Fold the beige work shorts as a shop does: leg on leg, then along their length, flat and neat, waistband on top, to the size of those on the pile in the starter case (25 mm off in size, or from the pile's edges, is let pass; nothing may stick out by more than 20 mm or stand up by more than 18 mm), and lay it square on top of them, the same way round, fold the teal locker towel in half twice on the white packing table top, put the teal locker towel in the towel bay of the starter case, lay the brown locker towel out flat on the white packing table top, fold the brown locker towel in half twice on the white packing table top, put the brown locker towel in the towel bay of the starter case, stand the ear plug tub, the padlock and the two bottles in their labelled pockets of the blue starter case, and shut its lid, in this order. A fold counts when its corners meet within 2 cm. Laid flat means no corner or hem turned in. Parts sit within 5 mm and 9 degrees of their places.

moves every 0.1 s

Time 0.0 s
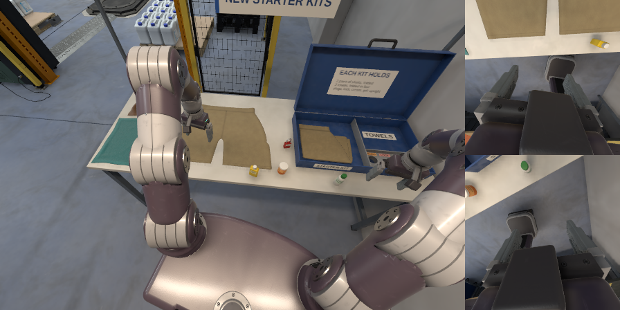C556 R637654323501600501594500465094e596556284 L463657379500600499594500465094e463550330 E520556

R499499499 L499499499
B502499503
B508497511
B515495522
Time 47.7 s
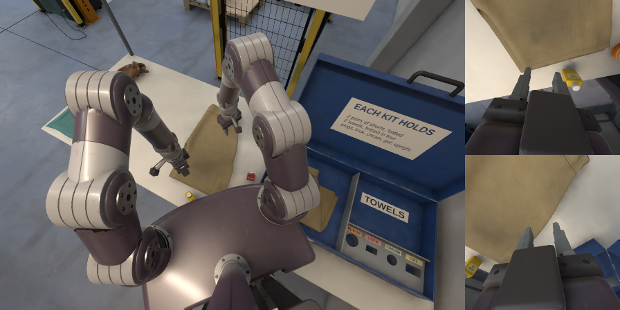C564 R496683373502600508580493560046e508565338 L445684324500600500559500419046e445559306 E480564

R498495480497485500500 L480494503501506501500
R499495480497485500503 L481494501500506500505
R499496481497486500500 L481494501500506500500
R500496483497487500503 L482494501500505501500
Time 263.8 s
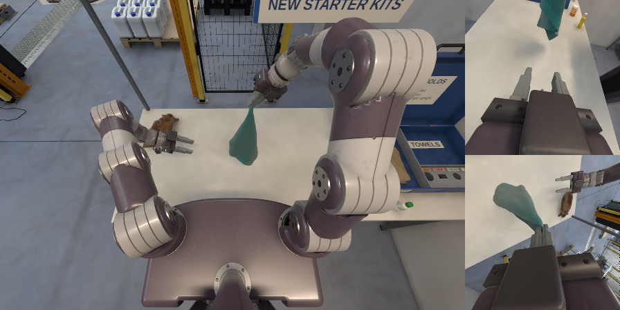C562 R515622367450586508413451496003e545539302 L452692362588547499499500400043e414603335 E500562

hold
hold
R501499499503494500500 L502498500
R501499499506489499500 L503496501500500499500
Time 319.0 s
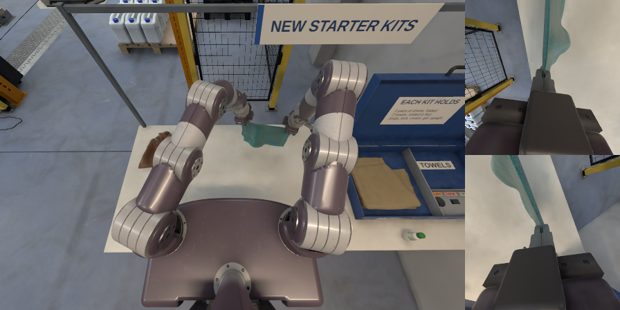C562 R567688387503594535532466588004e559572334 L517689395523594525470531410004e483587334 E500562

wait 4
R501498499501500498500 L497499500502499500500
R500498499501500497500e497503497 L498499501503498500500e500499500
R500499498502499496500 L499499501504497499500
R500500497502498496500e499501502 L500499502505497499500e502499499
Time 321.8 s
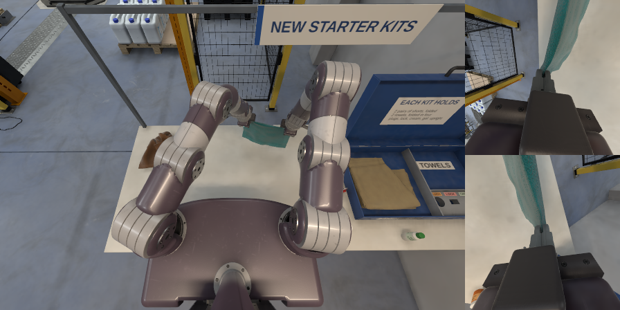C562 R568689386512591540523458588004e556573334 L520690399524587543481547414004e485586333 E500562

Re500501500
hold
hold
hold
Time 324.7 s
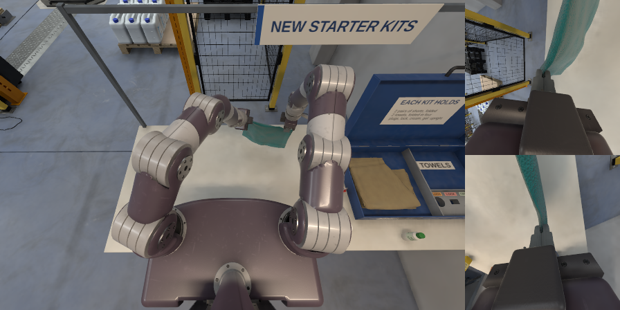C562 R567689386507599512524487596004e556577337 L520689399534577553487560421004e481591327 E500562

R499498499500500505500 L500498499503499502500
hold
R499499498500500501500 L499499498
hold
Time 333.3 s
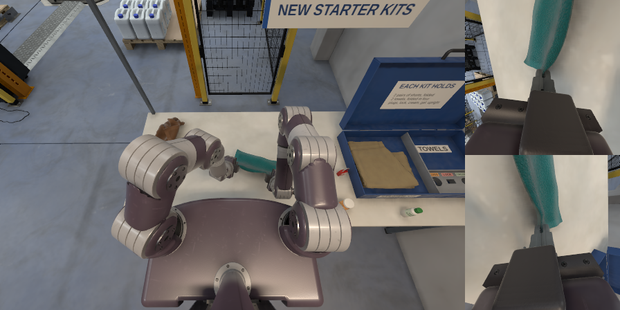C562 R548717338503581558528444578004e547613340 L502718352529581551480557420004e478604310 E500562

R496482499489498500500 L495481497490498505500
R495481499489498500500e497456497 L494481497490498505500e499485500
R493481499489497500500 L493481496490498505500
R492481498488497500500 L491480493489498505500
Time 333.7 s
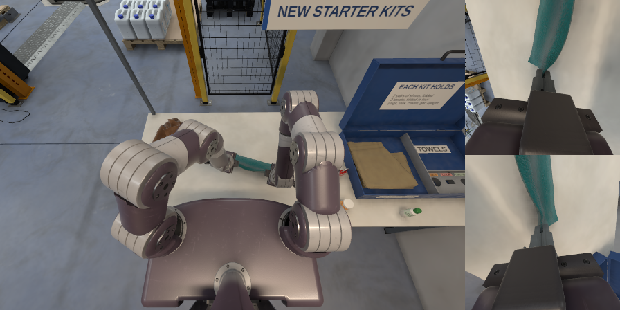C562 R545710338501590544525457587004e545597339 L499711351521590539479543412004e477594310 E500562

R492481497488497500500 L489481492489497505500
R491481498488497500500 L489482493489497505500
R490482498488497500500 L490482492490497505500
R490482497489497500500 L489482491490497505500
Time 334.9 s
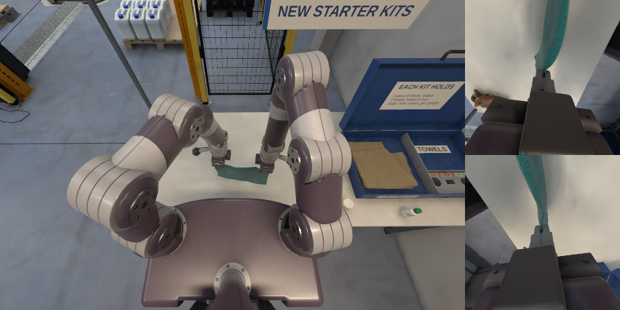C562 R532690333500600500511500599004e533564329 L485691338500600500490500401004e471572308 E500562

R489490492492496499500 L489491486493497503500
R491491493493496498500 L489491487494496503500
R492492493494497498500 L490492487494496503500
R492493493495497499500 L491493488494497503500
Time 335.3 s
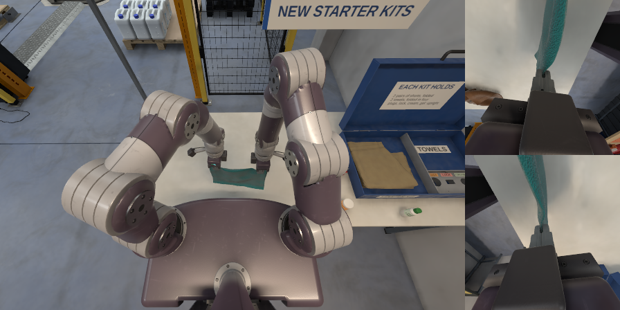C562 R528686330503600491506509599004e529560326 L480687332496600491495491401004e470569307 E500562

R493494494495497499500 L493494490496498502500
R496497496 L496497494497499501500
L499499497
hold
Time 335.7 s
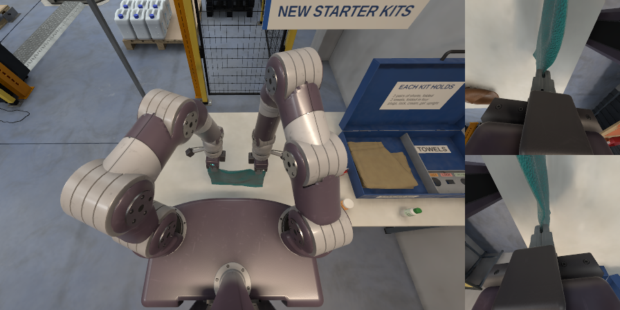C562 R527685329504599487504512599004e528560325 L479686330495599488496487401004e469568307 E500562

R501499499
hold
hold
hold
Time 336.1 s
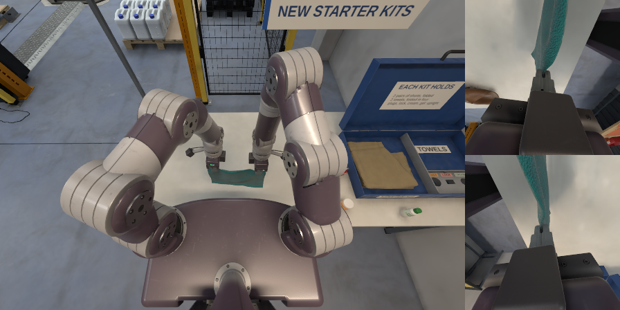C562 R527685329504599487504512599004e528560325 L479686330495599488496488401004e469568307 E500562

R501500499 L500500499
R501500500499500500500
hold
hold
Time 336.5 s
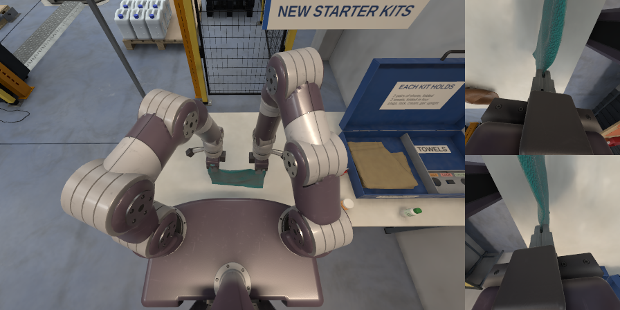C562 R527685329504599487504513599004e528560325 L479686330495599488496488401004e469568307 E500562

hold
hold
hold
hold
hold
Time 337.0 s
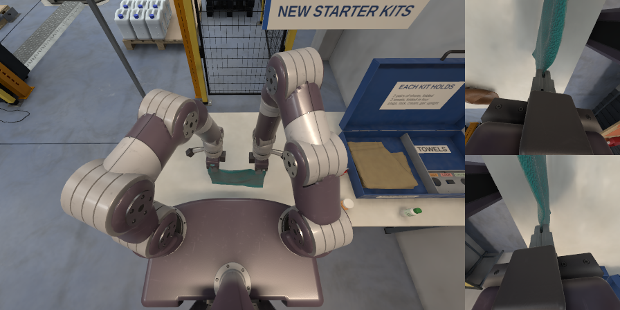C562 R527685329504599487504513599004e528560325 L479686330495599488496488401004e469568307 E500562

hold
hold
hold
B494500500
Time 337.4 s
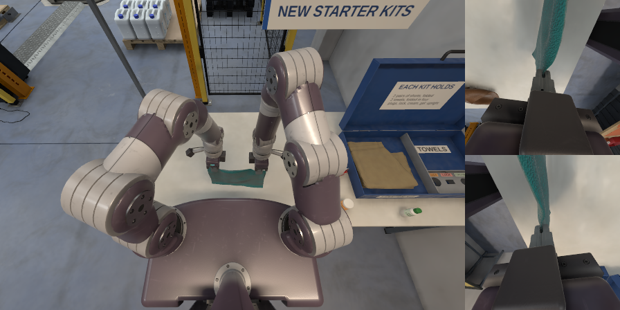C562 R527685329504599487504513599004e528560325 L479686330495599488496488401004e469568307 E500562

B481500500
B466500501
B454500501
B448500501
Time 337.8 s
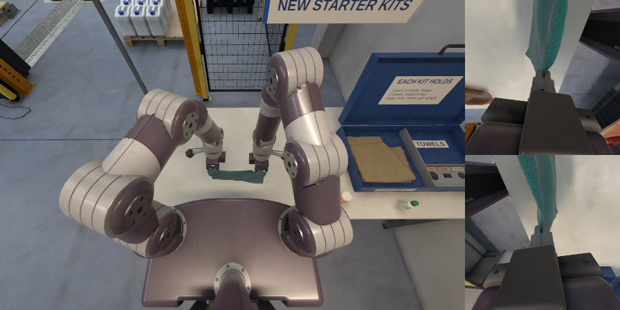C562 R527686327504599486504513599004e528559322 L479687328495599487496487401004e469567303 E500562

B451500501
B460500500
R500502506 B475500500
hold
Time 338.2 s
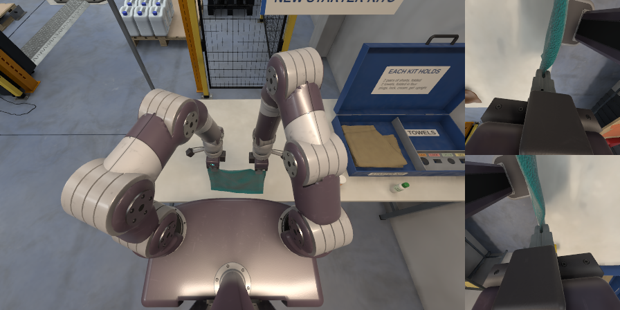C561 R527685331504599488504512599004e528560329 L479686332495599489496488401004e469568311 E500562

hold
hold
hold
hold
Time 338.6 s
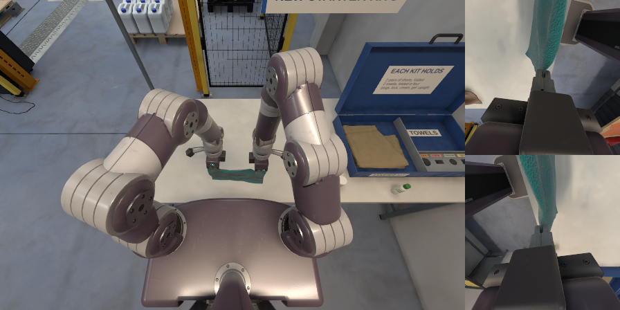C562 R527686328504599486504514599004e528560324 L479687330495599487496487401004e469568305 E500562

hold
hold
hold
R500500501
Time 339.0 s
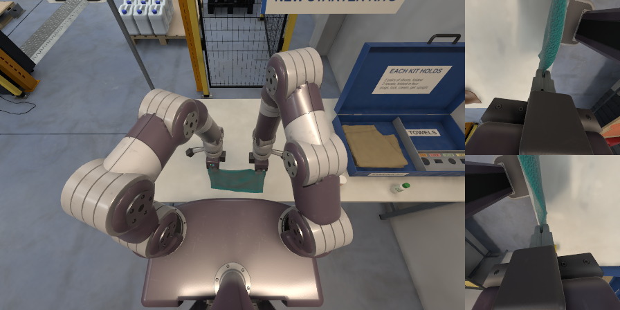C562 R527685329504599487504513599004e528560326 L479686331495599488496488401004e469568307 E500562

hold
hold
hold
hold
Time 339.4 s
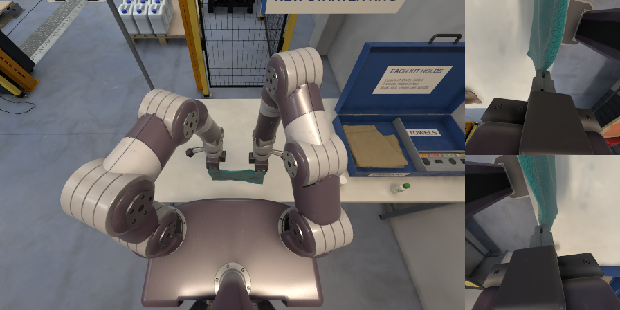C562 R527686329504599487504513599004e528560325 L479686330495599488496488401004e469568307 E500562

hold
hold
hold
hold
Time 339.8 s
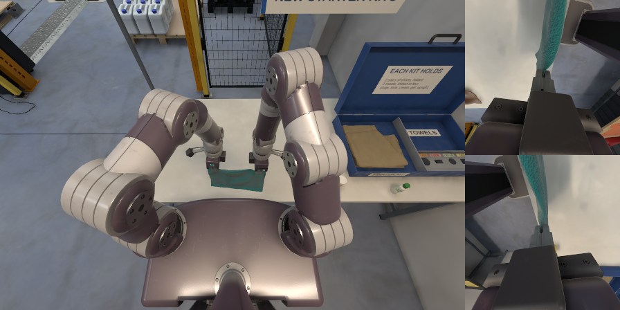C562 R527686329504599487504513599004e528560325 L479686330495599488496487401004e469568307 E500562

hold
R500499493499500500500 L500499493499500500500
R500499489498499501500 L500499488498499499500
R500500486498499501500 L500500486498499499500
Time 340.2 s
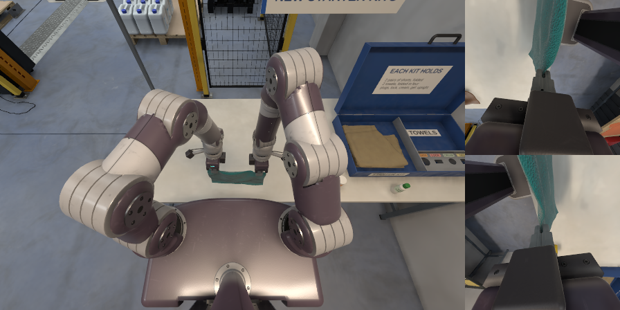C562 R527686326503599486503514599004e528560325 L479686328496599487497486401004e469567306 E500562

R500500485497500501500 L500500485497499499500
R500500484497500501500 L500501484497499499500
R500501483497499501500 L500501483497499499500
R500502482497499501500 L500502481496499499500
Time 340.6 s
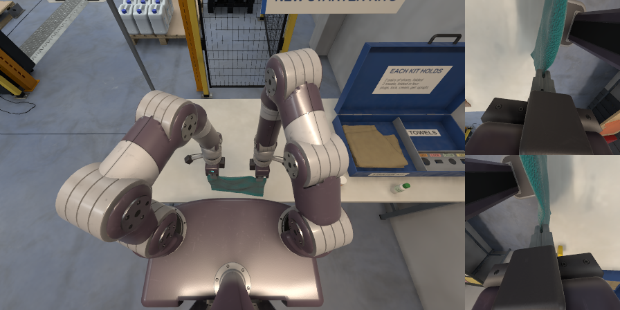C562 R527686320502598482503518598004e527560325 L479687322497598483498483402004e469567305 E500562

R500502482496499502500 L500502481496499499500
R500503481496499502500 L500502481496499499500
R500504480496499502500 L500503480496499499500
R500505479496499501500 L500505479496499499500
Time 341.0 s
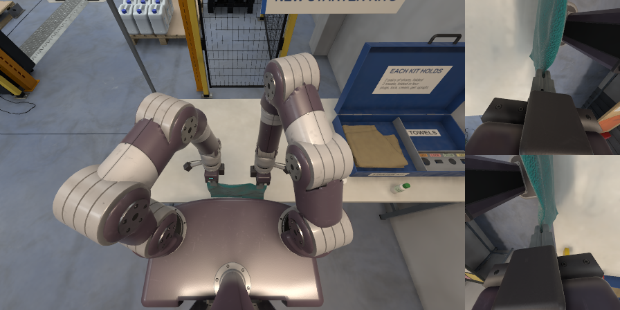C562 R527688312500597477501523597004e527562324 L479688313499597478499478403004e469567303 E500562

R500507478496500500500 L500506479496499499500
R500510477497500500500 L500508477497500499500
R500512478497500501500 L500511476497500499500
R500514483497500501500 L500514481497499500500
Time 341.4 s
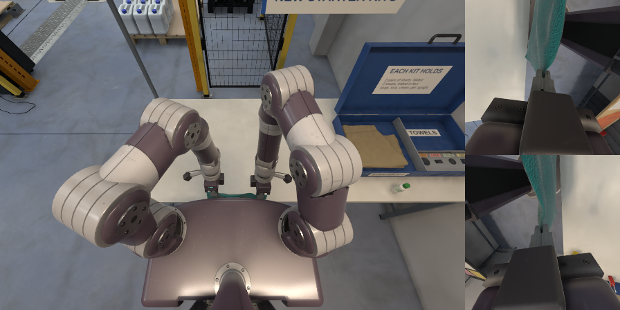C562 R527693303500596472501528596004e526568322 L479692304500596473499473404004e471570303 E500562

R500517490497500500500 L501517488497499500500
R500521497 L500521494497500500500
R500525500498500500500 L500524499498500499500
R500526501 L500527501498500499500
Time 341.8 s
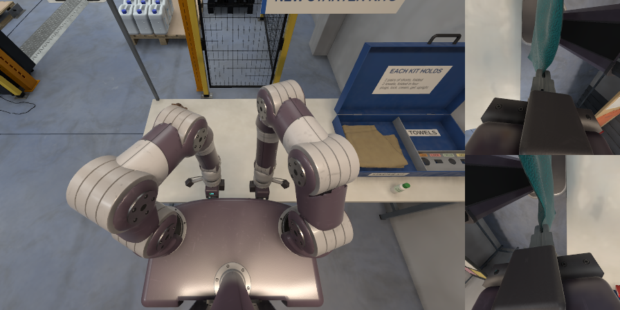C562 R527702301500595469500531595004e525579324 L479702301500595469500469405004e472579306 E500562

R500526502499500500500 L500527502
R500523503499500500500 L500525502499500500500
R500519505 L500521503
R500516511499500500500 L499517510
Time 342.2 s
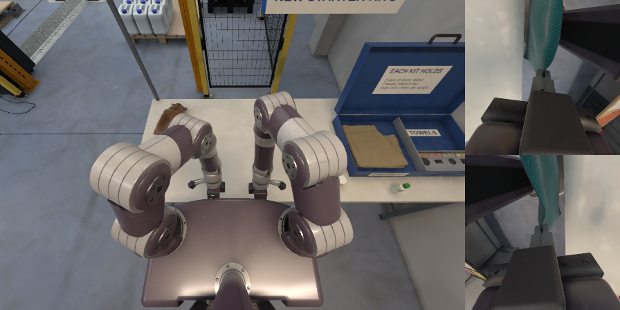C562 R527713302500594467500533594004e525590328 L479713302500594467499467406004e474590311 E500562

R500514518 L499515517499500500500
R500512524 L500513524
R500511527 L500511527
R500510527499500500500 L500509527
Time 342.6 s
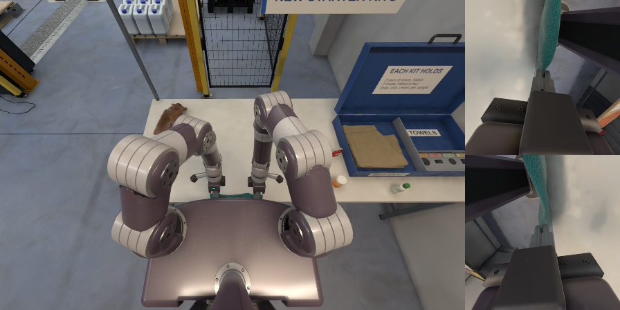C562 R527719312500594466500534594004e526595336 L479719312500594465499465406004e473598317 E500562

R500509525 L500508526
R500507524 L500507525500500500500
R500506524 L499506524
R500506524 L499506524
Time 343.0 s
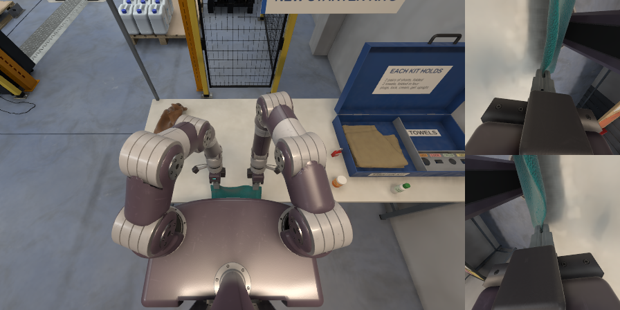C562 R527723324500594465501535594004e528599339 L479723323500594465499465406004e471603322 E500562

R500506524 L500506525
R500505523 L500505524
R500505523 L500504523
R499505522 L500505522
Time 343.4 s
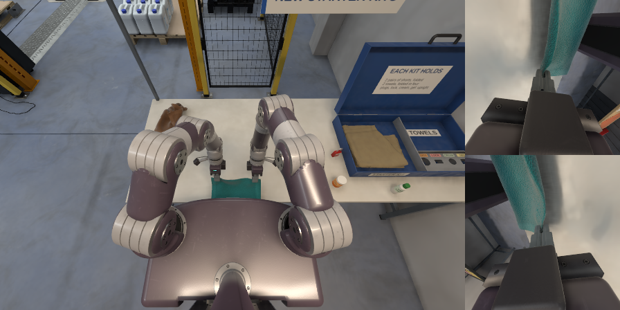C562 R527725334500594465501535594004e530603340 L479726334500594465499465406004e470609326 E500562

R500506521 L500506522
R500506521 L500506521
R500506519 L500506520
R500506519 L500506519
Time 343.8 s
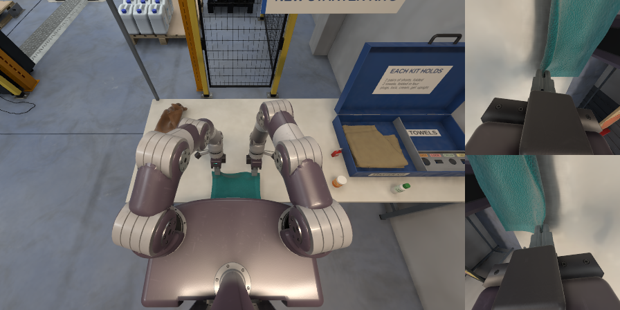C562 R527728344500594465501535594004e531609341 L479729344500594465499465406004e469616329 E500562

R500507518 L500506518
R499506517 L500506517
R499506515 L499506516
R500506515 L499505515
